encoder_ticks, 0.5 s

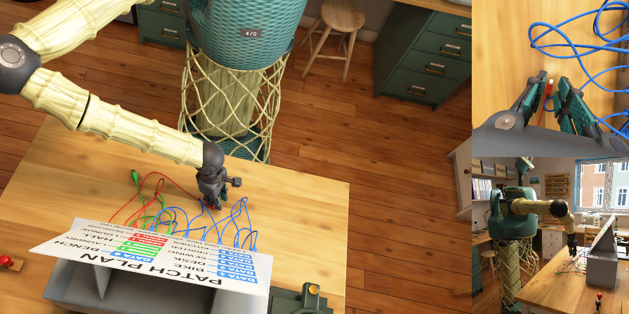R joints 95 38 53 123 -112 -50 31, 570 -68 77, 9 17 -98, 87 -49 0, 24. Torso joints 789. Base. Camera 1023 -142 1146, -49 11 -86, 2 99 12
3131,2477,2656,3444,771,1480,2397,24,789,0,0,2048

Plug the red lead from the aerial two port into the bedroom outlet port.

3078,2452,2651,3397,729,1500,2407,24,791,0,0,2048
